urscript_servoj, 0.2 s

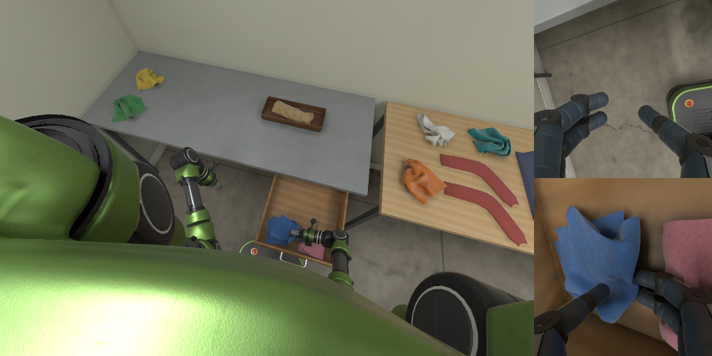R joints 7 -13 63 70 -84 50, 268 -70 704, -1 51 -86, 2 -86 -51, 27, tips 0 -23 145, 12 22 147, -12 21 147. L joints 36 -12 111 24 -115 39, 354 370 894, 22 16 -96, -29 -93 -22, 32, tips 0 25 146, 12 -24 147, -12 -24 147. Torso joints 742. Base. Head 18 66. Camera 89 19 1725, 39 13 -91, 30 -95 0
servoj([0.1208, -0.2211, 1.0947, 1.2172, -1.4586, 0.8695]) # right
rq_move(200) # right
set_thumb([0.000, -0.023, 0.145]) # right
set_index([0.012, 0.022, 0.147]) # right
set_middle([-0.012, 0.021, 0.147]) # right
servoj([0.6337, -0.2115, 1.9376, 0.4230, -2.0114, 0.6831]) # left
rq_move(190) # left
set_thumb([0.000, 0.025, 0.146]) # left
set_index([0.012, -0.024, 0.147]) # left
set_middle([-0.012, -0.024, 0.147]) # left
set_torso([0.742])
set_base([0.000, 0.000, 0.0000])
set_head([0.3099, 1.1454])

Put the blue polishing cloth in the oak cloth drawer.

servoj([0.1264, -0.2320, 1.1227, 1.2122, -1.4688, 0.8841]) # right
set_middle([-0.012, 0.022, 0.147]) # right
rq_move(189) # left
set_thumb([0.000, 0.026, 0.145]) # left
set_index([0.012, -0.025, 0.146]) # left
set_base([0.000, 0.000, -0.0001])
